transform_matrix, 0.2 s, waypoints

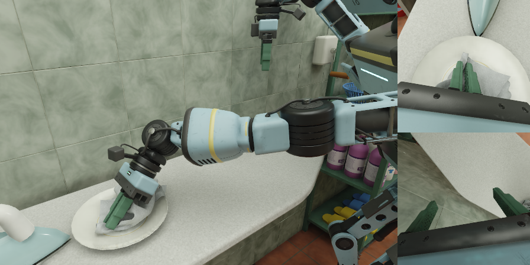R 458 -20 1172, 0 0 -100, 0 100 0, 110. L 780 409 903, 42 58 -70, 71 -69 -15, 6. Camera 504 785 1287, 18 -90 -40, -98 -19 -3
right matrix: -1.000 0.001 0.001 0.458 0.001 1.000 0.000 -0.020 -0.001 0.000 -1.000 1.172; gripper: 0.110
left matrix: 0.568 0.707 0.420 0.780 0.433 -0.691 0.578 0.409 0.699 -0.147 -0.699 0.903; gripper: 0.006

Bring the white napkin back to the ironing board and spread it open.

left matrix: 0.567 0.708 0.422 0.778 0.433 -0.691 0.578 0.407 0.701 -0.145 -0.698 0.921; gripper: 0.008
